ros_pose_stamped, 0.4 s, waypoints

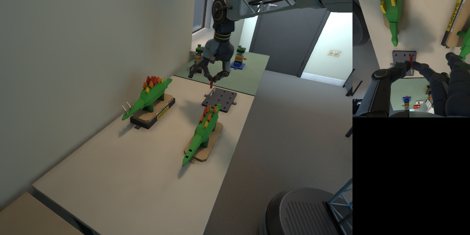R 728 -273 207, 3 -20 -98, 94 -34 10, 0, tips 0 -11 174, 30 94 177, 0 10 177, -30 96 176. Base. Camera 808 509 569, 8 -79 -61, -99 -12 2
pose: {position: {x: 0.7282, y: -0.2730, z: 0.2066}, orientation: {x: 0.816, y: 0.569, z: -0.044, w: 0.091}}
gripper: {position: 0.0000}
thumb: {thumb_x: 0.0000, thumb_y: -0.0114, thumb_z: 0.1742}
index: {index_x: 0.0303, index_y: 0.0945, index_z: 0.1766}
middle: {middle_x: 0.0000, middle_y: 0.0098, middle_z: 0.1771}
ring: {ring_x: -0.0303, ring_y: 0.0955, ring_z: 0.1763}
base: {forward: 0.0000, left: 0.0000, turn_left: 0.000}

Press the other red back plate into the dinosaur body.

pose: {position: {x: 0.7398, y: -0.1281, z: 0.2377}, orientation: {x: 0.816, y: 0.568, z: -0.039, w: 0.096}}
thumb: {thumb_x: 0.0000, thumb_y: 0.0246, thumb_z: 0.1512}
index: {index_x: 0.0303, index_y: 0.0943, index_z: 0.1767}
middle: {middle_x: 0.0000, middle_y: -0.0442, middle_z: 0.1341}
ring: {ring_x: -0.0303, ring_y: 0.0951, ring_z: 0.1765}
